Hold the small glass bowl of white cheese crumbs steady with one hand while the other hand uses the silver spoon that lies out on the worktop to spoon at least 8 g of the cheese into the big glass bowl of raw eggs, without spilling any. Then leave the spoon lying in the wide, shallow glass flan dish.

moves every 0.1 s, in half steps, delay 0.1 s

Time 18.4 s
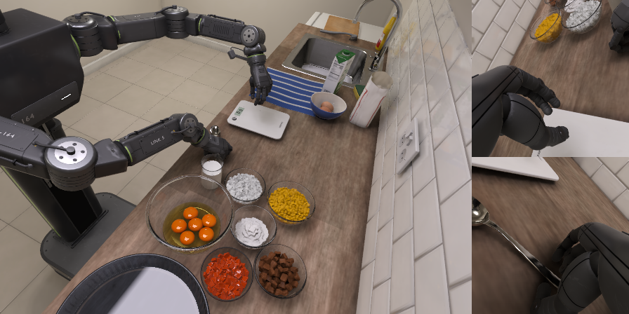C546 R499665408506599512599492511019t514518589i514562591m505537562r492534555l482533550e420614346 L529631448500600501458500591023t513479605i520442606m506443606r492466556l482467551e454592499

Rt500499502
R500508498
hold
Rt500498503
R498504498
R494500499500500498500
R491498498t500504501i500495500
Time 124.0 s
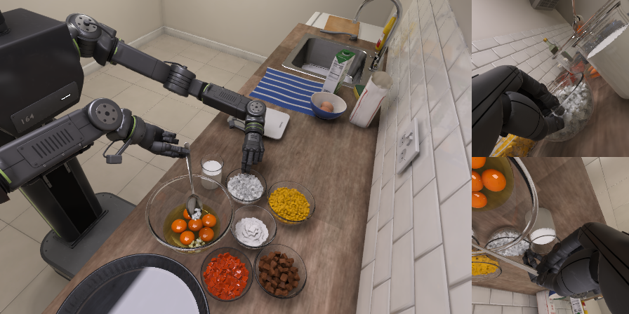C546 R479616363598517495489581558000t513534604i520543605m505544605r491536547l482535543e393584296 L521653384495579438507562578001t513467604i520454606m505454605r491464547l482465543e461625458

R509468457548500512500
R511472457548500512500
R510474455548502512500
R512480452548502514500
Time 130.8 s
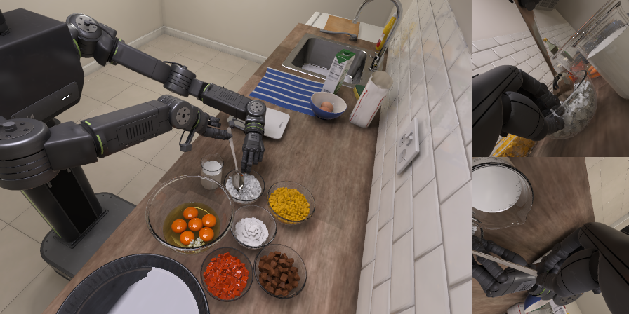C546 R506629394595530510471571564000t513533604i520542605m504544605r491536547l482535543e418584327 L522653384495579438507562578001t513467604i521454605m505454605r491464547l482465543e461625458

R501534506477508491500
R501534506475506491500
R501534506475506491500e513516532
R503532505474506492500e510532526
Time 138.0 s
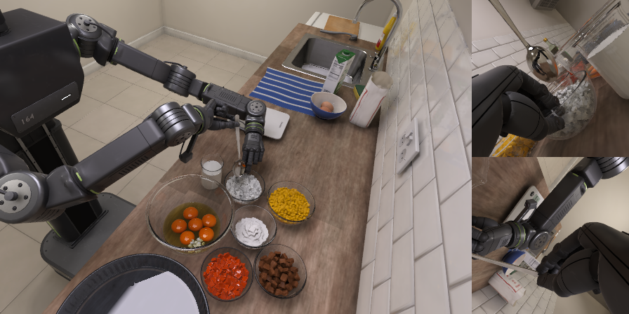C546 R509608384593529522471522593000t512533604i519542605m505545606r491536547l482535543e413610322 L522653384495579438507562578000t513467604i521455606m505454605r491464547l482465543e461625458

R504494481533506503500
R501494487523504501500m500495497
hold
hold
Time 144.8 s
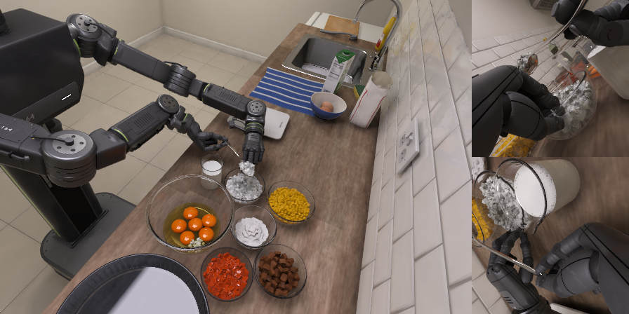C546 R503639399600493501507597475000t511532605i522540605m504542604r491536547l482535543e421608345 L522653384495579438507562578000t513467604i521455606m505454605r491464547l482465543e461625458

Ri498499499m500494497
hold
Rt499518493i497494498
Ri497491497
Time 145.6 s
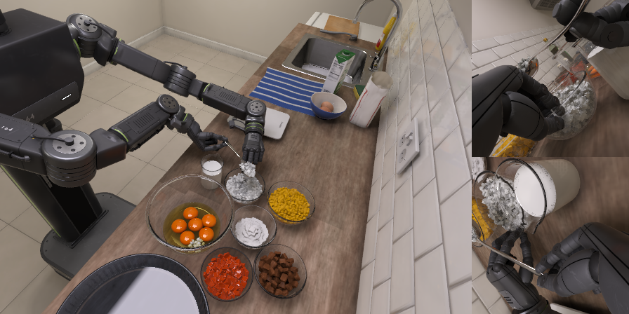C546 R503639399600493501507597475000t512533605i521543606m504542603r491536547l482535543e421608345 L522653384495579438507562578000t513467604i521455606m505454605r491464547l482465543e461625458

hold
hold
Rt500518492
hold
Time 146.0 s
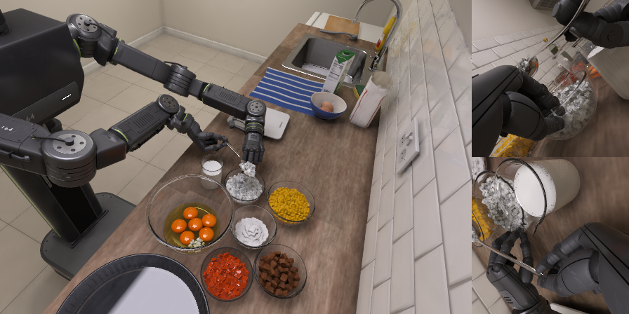C546 R503639399600493501507597475000t512533605i521543606m504542603r491536547l482535543e421608345 L522653384495579438507562578000t513467604i521455606m505454605r491464547l482465543e461625458

Lt502491497i497508496m500504498
hold
hold
hold
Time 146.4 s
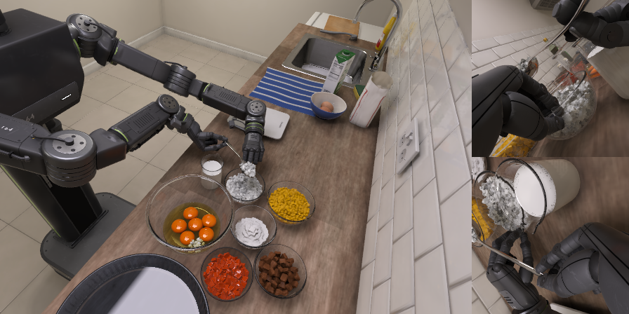C546 R503639399600493501507597475000t512533605i521543606m504542603r491536547l482535543e421608345 L522653384495579438507562578000t513467604i519455605m505454605r491464547l482465543e461625458

hold
R496494499500500498500
R495490497t501518493
R493480495498500498500
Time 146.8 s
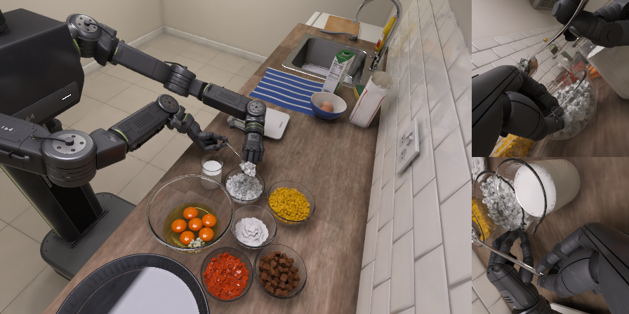C546 R503639399600493501507597475000t512533605i521543606m504542603r491536547l482535543e421607345 L522653384495579438507562578000t513467604i519455605m505454605r491464547l482465543e461625458

R492472492497500497500
R490462490 Lt501491497i499507498
R485458489497500497500
R480458484495502497500t501518493i497490496
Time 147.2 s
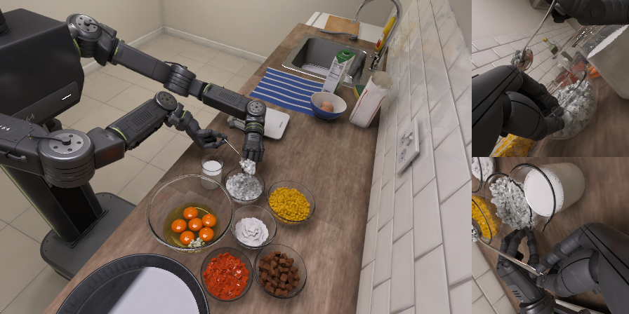C546 R502634398600492501508596474000t512533605i521543606m504542603r491536547l482535543e422605343 L522653384495579438507562578001t513467604i519454606m505454605r491464547l482465543e461625458

R474462477
R466472469497502497500
R459480462e492476457
R454486457500504498500e492458455
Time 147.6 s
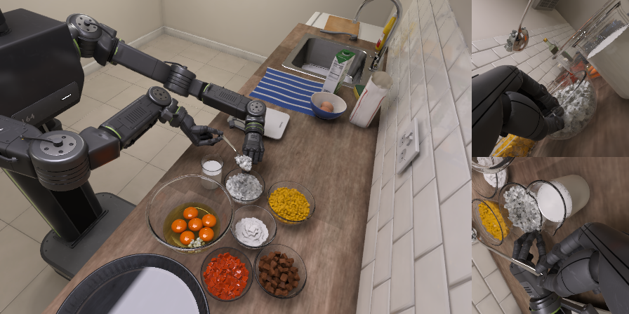C546 R499630395600490501509596472000t512533605i521543606m504542603r491536547l482535543e421603339 L522653384495579438507562578000t513467604i519454606m505454605r491464547l482465543e461625458

R448490452e492438457
R446494451t502518493e490428457
R446496449500504500500e487426460
R445496447e483426461
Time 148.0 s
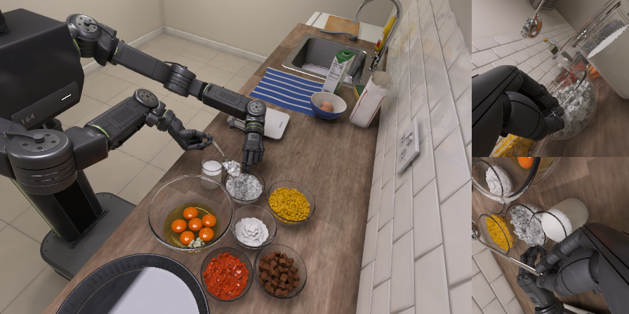C546 R490628386599490499510596472000t513533605i521543606m504542603r491536547l482535543e419592330 L522653384495579438507562578001t513467604i519454606m505454605r491464547l482465543e461625458

R446496449500504500500e482434465
R446498451500504502500i496489495e480444466
R449498454505504503500e481458469
R452502461509504504500e478458468
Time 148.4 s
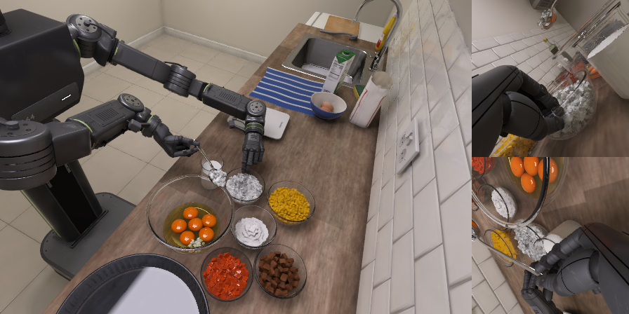C546 R482628379599490497509596473000t513532605i522542605m505542603r491536547l482535543e416582324 L522653384495579438507562578001t513467604i519454606m505454605r491464547l482465543e461625458

R456504469514504507500e480460474
R461508474519504510500t503519492i495491496e481462480
R467506479525506511500e481464478
R473500481529506512500e477470472
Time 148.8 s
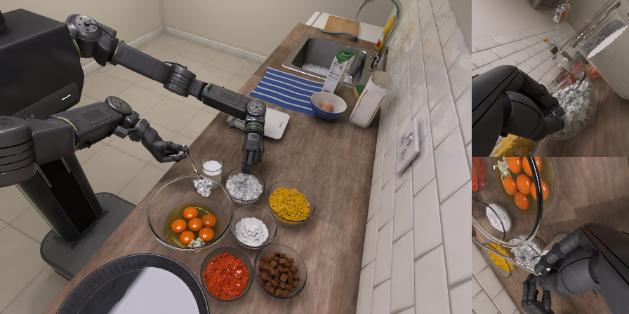C546 R476629374600495495504598481000t513533605i521543606m505541603r491536547l482535543e413576320 L522653384495579438507562578001t513467604i519454606m505454605r491464547l482465543e461625458

R478494484532504513500e472470467
R486484485534504515500i496488494e469478462
R491476488538504514500e466486456
R495472487540504514500e463492453
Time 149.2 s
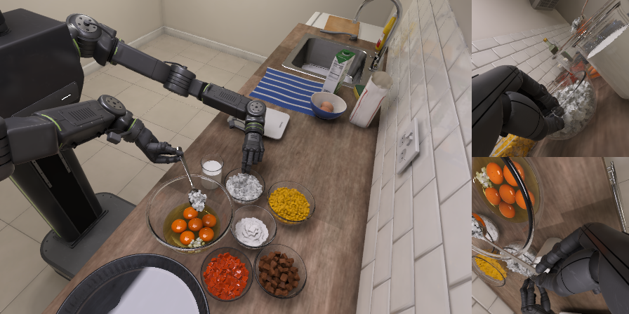C546 R473628371600504492496600500000t514533605i521543605m504541603r491536547l482535543e408572315 L521653384495579438507562578001t513467604i519454606m505454605r491464547l482465543e461625458

R497470484540504514500
R500468482540504514500
R503464479540504516500
R507462476543502517500
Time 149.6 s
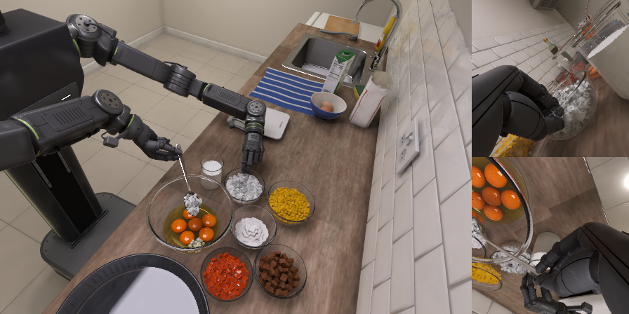C546 R473624369599514492488597522000t514533605i521543605m504541603r491536547l482535543e402572307 L521653384495579438507562578001t513467604i519454606m505454605r491464547l482465543e461625458

R508462472545502517500
R511460469547502516500
R513460466547502516500
R513460466547502518500e460504466
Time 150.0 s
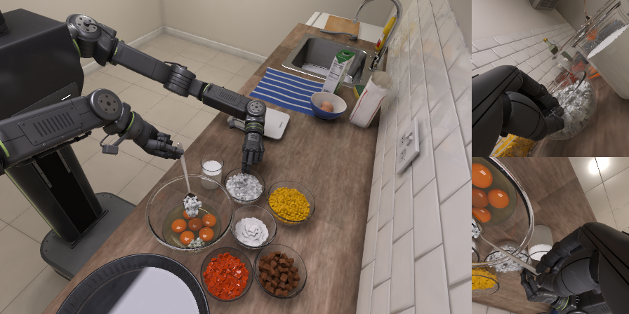C546 R475618364597525495479587546000t514533605i521543605m504541603r491536547l482535543e395572300 L521653384495579438507562578001t513467604i519454606m505454605r491464547l482465543e461625458

R515462466547502518500e464510469
R514466462547502518500e469518472
R515470458547502516500e474530473
R516476453547502516500
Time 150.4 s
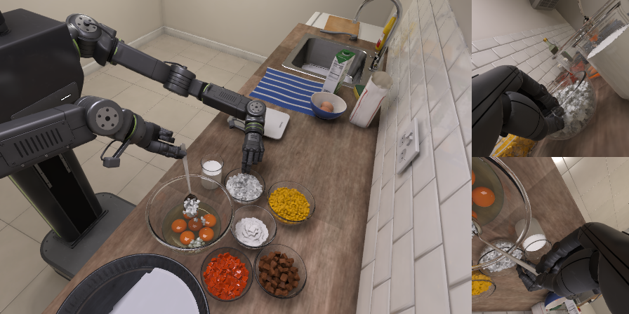C546 R478613359593536502472569566000t514533605i521543605m504541603r491536547l482535543e389574295 L521653384495579438507562578001t513467604i519454606m505454605r491464547l482465543e461625458

R518480451547502516500
R517482449549502516500
R517484447549502516500
R517484447549502516500
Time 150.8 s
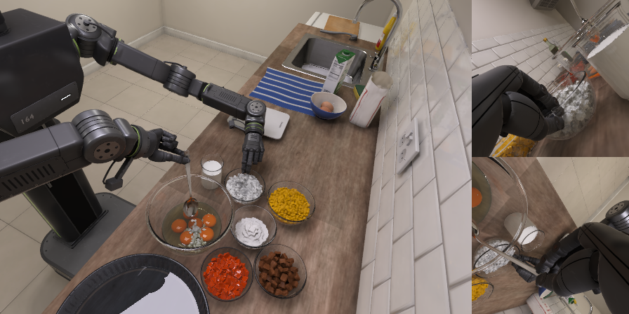C546 R481610351590543511467547582000t514533605i521543605m504541603r491536547l482535543e386582292 L521653384495579438507562578001t513467604i519454606m505454605r491464547l482465543e461625458

R517486449547502516500
R516486453542502515500
R515488458538502514500
R511490467529502510500
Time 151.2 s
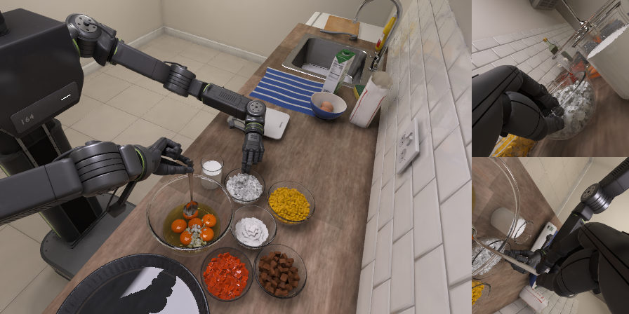C546 R484609343586547521465523591000t513533605i521543605m505542603r491536547l482535543e386589291 L521653384495579439507562578001t513467604i519454606m505454605r491464547l482465543e461625458

R507492478522502507500
hold
R499496496i496489495m500494496
hold
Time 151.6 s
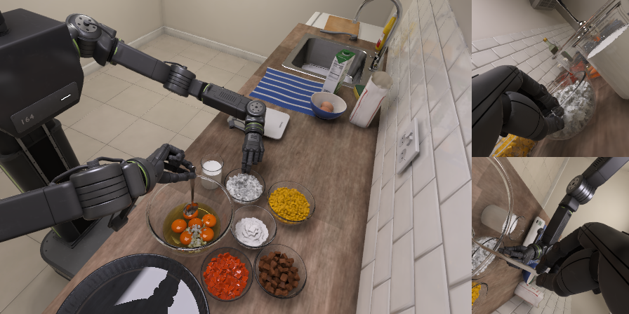C546 R485608340584547525465512593000t513533605i521543605m505542603r491536547l482535543e386592291 L521653384495579439507562578001t513467604i519454606m505454605r491464547l482465543e461625458

hold
hold
R498500500
R496494501498500498500 Lt500495499i500503499m500502499
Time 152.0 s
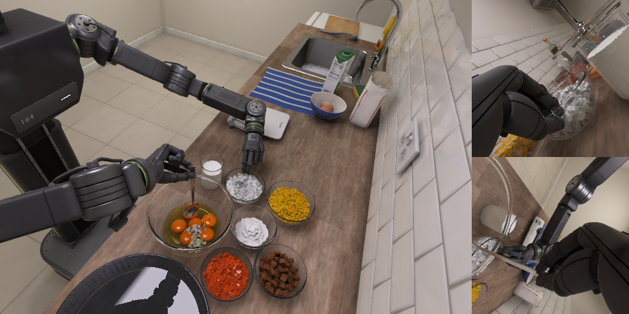C546 R485608340584547525465512593000t513533605i521542605m505542603r491536547l482535543e386592291 L521653384495579439507562578001t513467604i519454606m505454605r491464547l482465543e461625458

R491486504497502495500 Lt500499500i500501500m500501500
R481470508492506490500 Lt500501500i500499500m500499500
R472452510483512481500 Lt500502500i499499500m500498500
R463438510476514475500 Lt500503499i499498499m500498499
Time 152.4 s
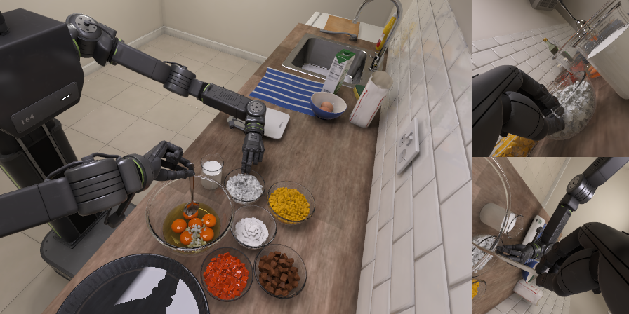C546 R483604341587544521468518593000t513533605i521542605m505542603r491536547l482535543e384589290 L521653384495579438507562578004t513468605i520452606m505452605r491464547l482465543e461625458

R457432508473514471500 Lt500503500i499497500m500497500
R452440496470508474500 Lt500508500i500491499m500492500r500502502l500500502
R450460476469498478500 Lt500508500r500503503l500501503
R449484454465488483500 L498496500i501494500r500501505l501503504
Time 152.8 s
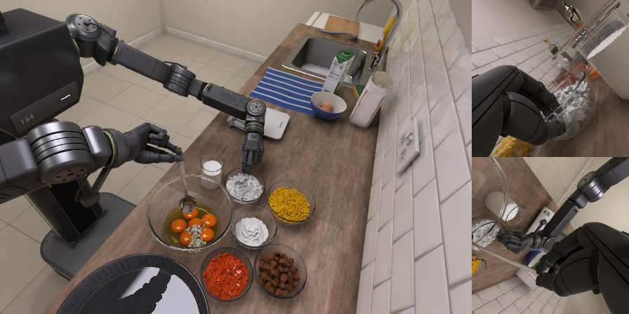C546 R477595340594534510477536590000t513533605i521542605m505542603r491536547l482535543e375582286 L521653384495579438507562578017t513475604i519446605m505445605r492466549l482465544e461625458

R446504434463480490500 L498492502i501497500r500500503l500501504
R446518424461474492500 L497484505m500499500r500500502
R445526420460472495500 L498476509r500500502l500500502
R447532420460470497500t504518492m499493496 L497468513
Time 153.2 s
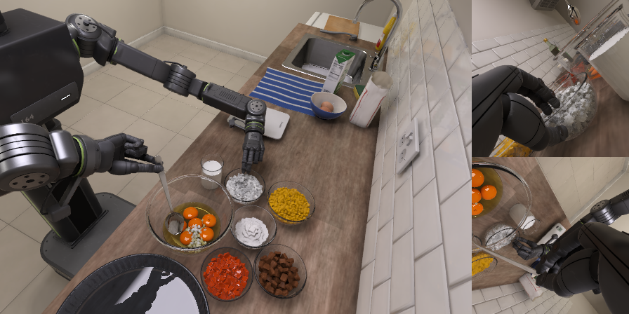C546 R468596329594531515470555578000t513533605i521542605m505542603r491536547l482535543e367584283 L522651384495579439507562578022t513478604i520443605m505443605r492466552l482467548e461625459

R452540423459472501500 L497462515r500500502
R459548427460472505500 L497456515r500500502l501500501
R466556432459472507500e485500497 L500450516
R471562435459474509500 L500442518
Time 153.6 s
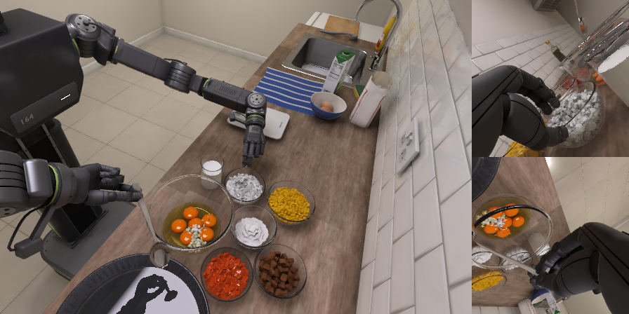C546 R462604317591535522459570558000t514533605i521543605m505542603r491536547l482535543e361585282 L522645386495579439507562578022t513478604i520443605m505443605r492466555l482467550e461623462

R472564437457474512500 L499434523
R472564439457476512500 L494432528
R472564439457476512500 L484436536500500500500
R472564439457476512500e498500500 L472446547e491488561
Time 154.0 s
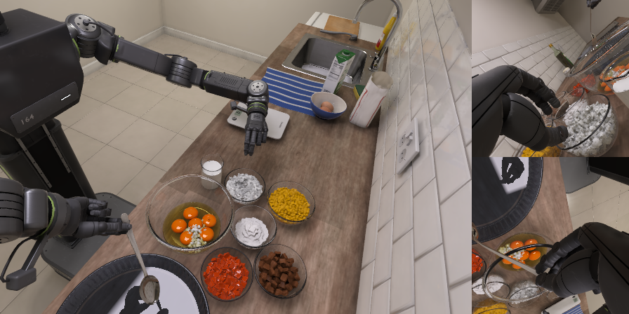C546 R457614307585546525448578534000t514533605i521543605m505541603r491536547l482535543e360585282 L521634390495579439507562578022t513478604i520443605m505443605r492466555l482467550e462621467

R472566439457474512500e498492500 L460456558
R472564441457474512500e500480502 L451464564
R475564444457476512500e498476502 L448468569
R479562451457478512500e509476504 L452472562
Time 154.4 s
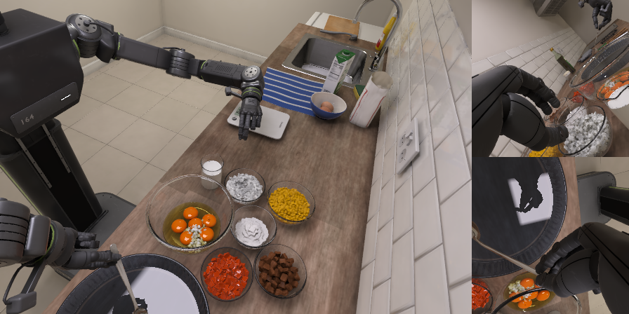C546 R453625298579556525440580508000t514533605i521543605m505541603r491536547l482535543e359584282 L515628400495579439507561579022t513478604i520443605m505443605r492466555l482467550e458620481

R485562460457482512500e513476505 L460478550
R492562473456484514500e526474508 L472484533
R500562484454488514500e541478511 L484492518
R504560491453490517500
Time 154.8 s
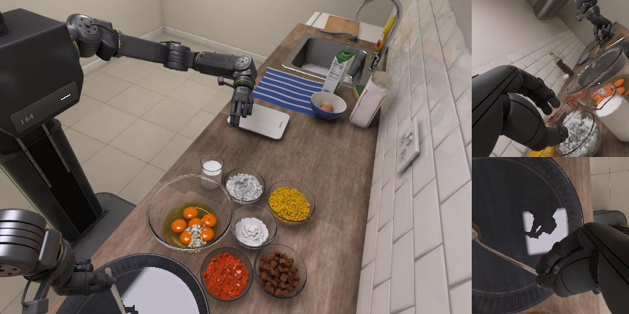C546 R451636292572567518435574484000t514532605i521543605m505541603r491536547l482535543e362580283 L510625406495579439507561579022t513478604i520443605m505443605r492466555l482467550e454619488

R507558494452492515500
R507556496454492514500
R506554499456492514500
R506548499460492513500
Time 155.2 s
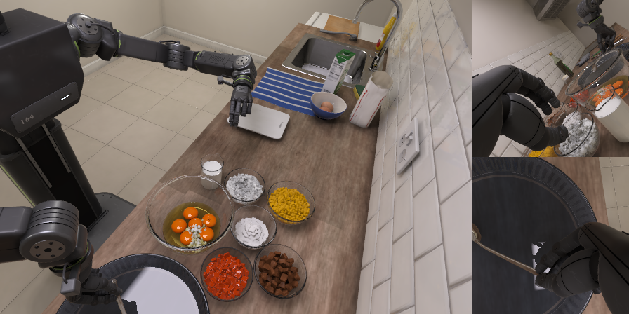C546 R453646290565576503431562463000t514532605i521543605m505541603r491536547l482535543e370579285 L510625406495579439507562578022t513478604i520443605m505443605r492466555l482467550e454619489

R504538499469494509500
R502526500479496507500
hold
R498504500494500501500
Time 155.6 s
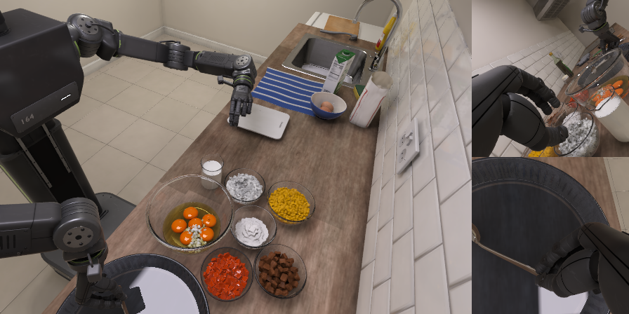C546 R454651290562578495429553453000t514532605i521543605m505541603r491536547l482535543e375580287 L510625406495579439507562578022t513478604i520443605m505443605r492466555l482467550e454619489

hold
hold
L498498500
hold
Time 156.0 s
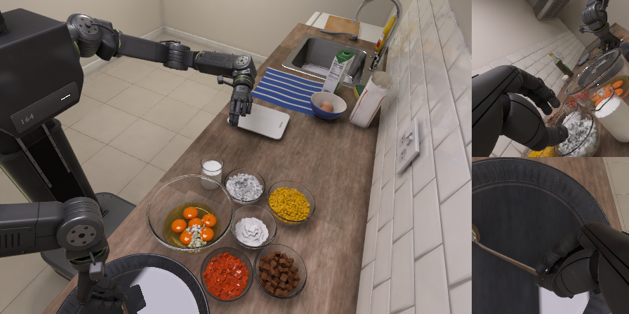C546 R453651290562578493429552452000t514532605i521543605m505541603r491536547l482535543e376580287 L510625406495579439507562578022t513478604i520443605m505443605r492466555l482467550e454619489

hold
L498498502
R498500502
hold
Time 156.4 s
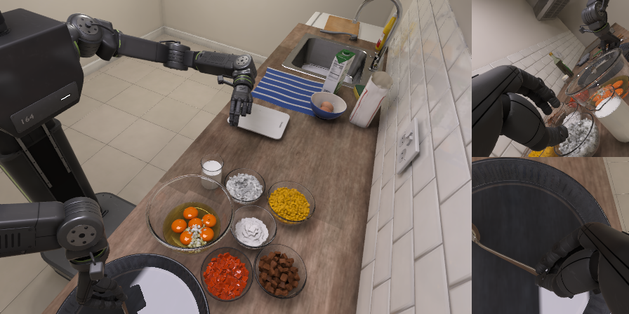C546 R454651290562578493429552452000t514532605i521543605m505541603r491536547l482535543e376580287 L510625406495579439507562578022t513478604i520443605m505443605r492466555l482467550e454619489

Rt502519492i495488494m500495497 L498498502
hold
hold
Ri502490496
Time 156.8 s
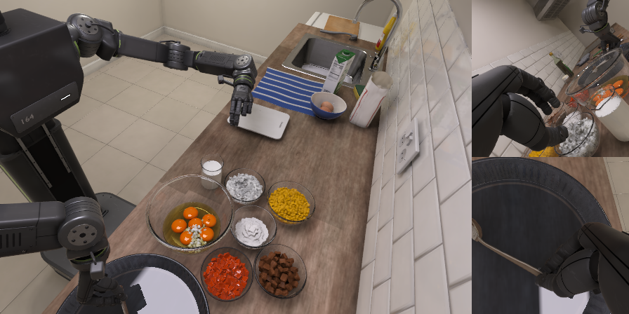C546 R454651290562578493429552452000t514533605i514543605m505541602r491536547l482535543e376580287 L510625407495579439507562578022t513478604i520443605m505443605r492466555l482467550e454619489

R496500501
R496504501498500498500
R496510501494500499500t501518493i500488496
R497518503489500498500
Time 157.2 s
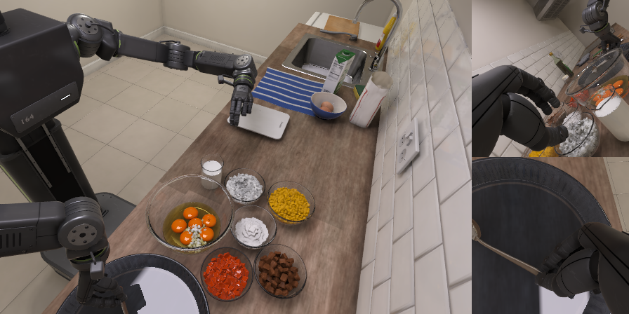C546 R453652290562578493429552452000t515533604i519543606m505541603r491536547l482535543e376580287 L510625407495579439507562578022t513478604i520443605m505443605r492466555l482467550e454619489

R497524505485500497500
R497526505483500498500
R497526505483500496500t499520492i495492496m499495498
R497522505485500497500
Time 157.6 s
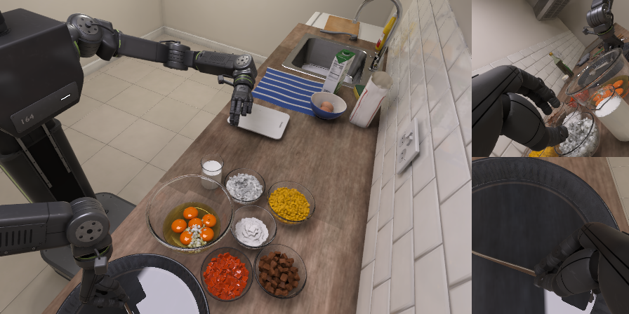C546 R453656290563577487430549448000t515532605i522541605m505541602r491536547l482535543e378581288 L510625407495579439507562578022t513478604i520443605m505443605r492466555l482467550e454619489

R497518503489500496500
R496514501491500498500
R496512501494500499500
hold
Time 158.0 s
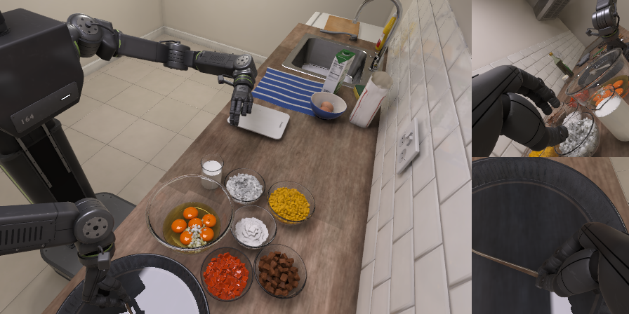C546 R453659291564575482430546445000t513532605i517541605m505541603r491536547l482535543e381583289 L510625407495579439507562578022t513478604i520443605m505443605r492466555l482467550e454619489

hold
hold
hold
Rt501511497i500496499m500497499
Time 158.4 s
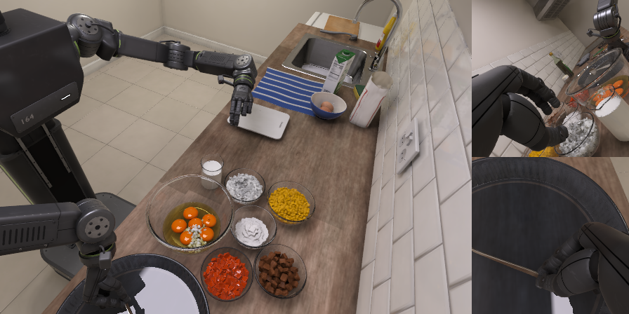C546 R453659291564575481430546445000t513532605i517541605m505541603r491536547l482535543e381583289 L510625407495579439507562578022t513478604i520443605m505443605r492466555l482467550e454619489

Rt500499500i500501500m500499500
Rm500501500
Rt500499500i499502501m500502500
Rt500499499i499503501m500503500
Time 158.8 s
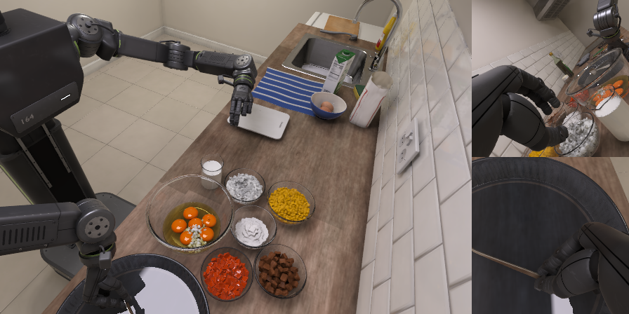C546 R453659291564575481430546445000t513529606i517541605m505542603r491536547l482535543e381583289 L510625407495579439507562578022t513478604i520443605m505443605r492466555l482467550e454619489

Rt500499499i499506501m500504500
Rt500493499i500513501m500510501r500498502l500499503
Rt500488499i501519499m500517502r500499503
Rt500487500i502518499m500521502r500498505l500498505
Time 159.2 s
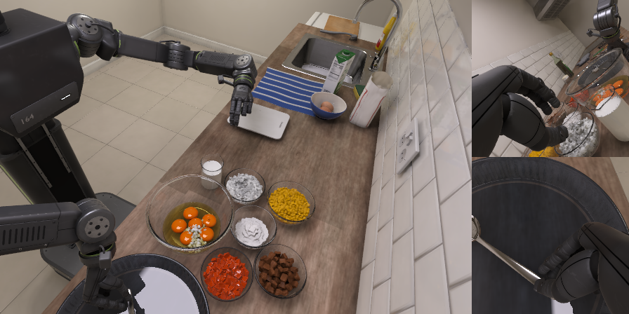C546 R453659291564575481430546445010t513525605i517549607m505546603r491535548l482534544e381583289 L510625407495579439507562578022t513478604i520443605m505443605r492466555l482467550e454619489

Rt500492500i502512499m500524502r500500504
Rt500497500i502504500m500524501r500500502l500500502
Rm500523502r500500502l501500501
Rm500522502l501500501
